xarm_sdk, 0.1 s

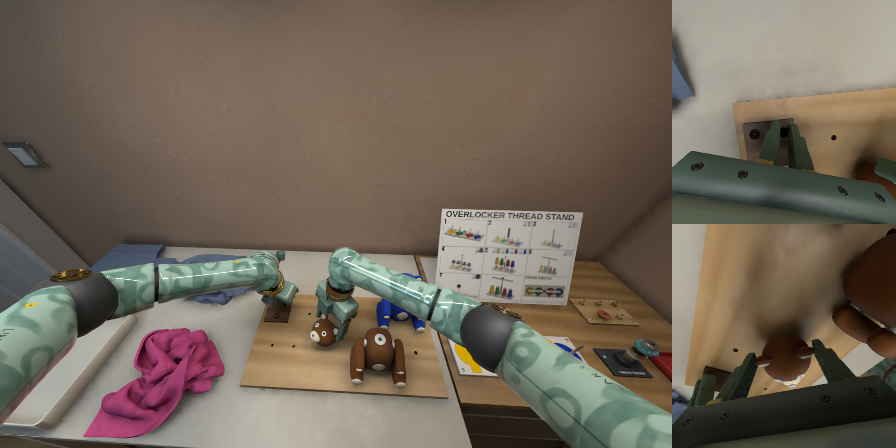R 453 35 66, -17 18 -97, -74 -67 0, 76. L 534 178 42, 24 -9 -97, -32 -95 0, 12. Base. Camera 142 4 657, 79 4 -62, 5 -100 0
right.set_servo_cartesian([452.8, 34.9, 66.3, 179.8, 14.2, -48.0])
right.set_gripper_position(584)
left.set_servo_cartesian([534.3, 178.3, 41.8, 179.7, -14.9, -18.4])
left.set_gripper_position(96)
base.move(0.0, 0.0, 0.0)

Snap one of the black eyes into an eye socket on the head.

right.set_servo_cartesian([452.2, 35.1, 65.0, 179.8, 14.1, -47.9])
right.set_gripper_position(569)
left.set_servo_cartesian([532.7, 177.2, 56.3, 179.9, -15.4, -18.5])
left.set_gripper_position(3)
